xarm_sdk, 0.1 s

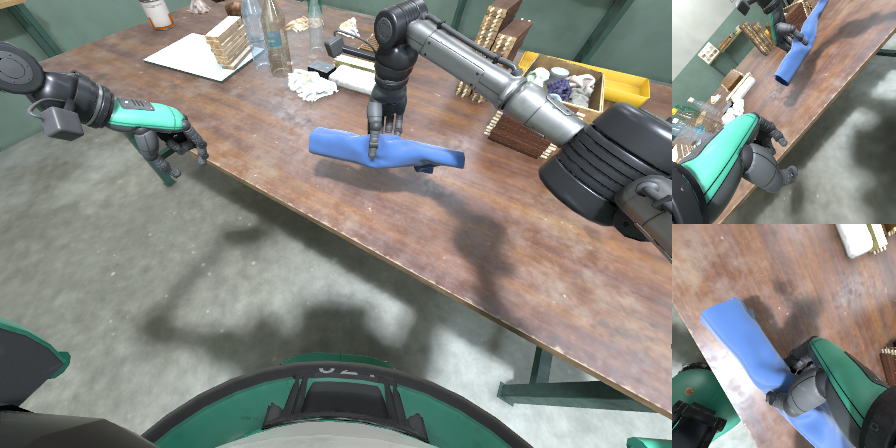R 552 -49 153, -57 1 -82, 82 -2 -57, 28, tips 20 18 125, 19 63 127, 4 58 127, -13 55 122, -28 52 109. L 444 302 194, -1 0 -100, -70 72 0, 20, tips 15 -22 124, 16 -72 125, 6 -43 74, -10 -41 66, -21 -39 60. Base. Head 4 52. Camera 111 3 526, 55 4 -83, 6 -100 -1
right.set_servo_cartesian([551.7, -48.8, 153.2, -145.3, 0.1, 88.6])
right.set_gripper_position(245)
right.move_thumb(20.1, 17.8, 124.8)
right.move_index(18.8, 62.8, 126.7)
right.move_middle(4.4, 58.3, 126.7)
right.move_ring(-12.5, 55.3, 122.1)
right.move_little(-28.1, 51.6, 109.4)
left.set_servo_cartesian([444.2, 302.3, 193.7, 179.7, -0.5, -135.9])
left.set_gripper_position(181)
left.move_thumb(14.6, -22.1, 123.8)
left.move_index(15.6, -71.7, 125.2)
left.move_middle(6.0, -43.5, 74.1)
left.move_ring(-9.9, -40.6, 66.0)
left.move_little(-21.4, -39.1, 59.7)
base.move(0.0, 0.0, 0.0)
head.move(3.7, 51.8)

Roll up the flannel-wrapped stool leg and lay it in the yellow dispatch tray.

right.set_servo_cartesian([551.4, -47.3, 154.0, -145.3, 0.2, 88.6])
right.set_gripper_position(114)
right.move_thumb(18.2, 52.8, 114.5)
right.move_index(19.5, 40.8, 118.7)
right.move_middle(4.7, 46.2, 121.2)
right.move_ring(-11.9, 50.6, 120.2)
right.move_little(-27.6, 51.9, 108.8)
left.set_servo_cartesian([443.7, 303.6, 193.7, 179.8, -0.5, -135.9])
left.set_gripper_position(180)
left.move_thumb(14.6, -22.2, 123.9)
left.move_index(15.2, -71.2, 125.1)
left.move_middle(5.9, -43.6, 74.1)
left.move_ring(-9.9, -40.7, 66.2)
left.move_little(-20.7, -39.4, 58.9)
base.move(0.0, 3.4, 0.3)
